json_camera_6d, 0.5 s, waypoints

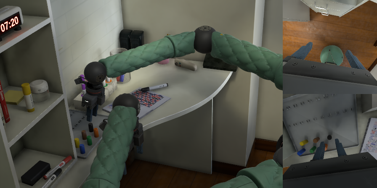R -204 90 1792, -13 83 55, 39 -47 79, 34. L -32 223 1462, 7 87 48, 44 -46 77, 110. Base. Camera 1768, -7 -87 -49
{"right": {"position": [-0.204, 0.090, 1.792], "rotation": [-0.914, -0.312, 0.259, 0.386, -0.471, 0.793], "gripper": 0.034}, "left": {"position": [-0.032, 0.223, 1.462], "rotation": [-0.893, -0.162, 0.420, 0.445, -0.462, 0.767], "gripper": 0.110}, "base": [0.000, 0.000, 0.000]}

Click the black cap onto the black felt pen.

{"right": {"position": [-0.210, 0.133, 1.820], "rotation": [-0.914, -0.311, 0.260, 0.385, -0.470, 0.794], "gripper": 0.034}, "left": {"position": [-0.032, 0.223, 1.462], "rotation": [-0.893, -0.163, 0.420, 0.445, -0.461, 0.768], "gripper": 0.110}, "base": [0.000, 0.000, 0.000]}
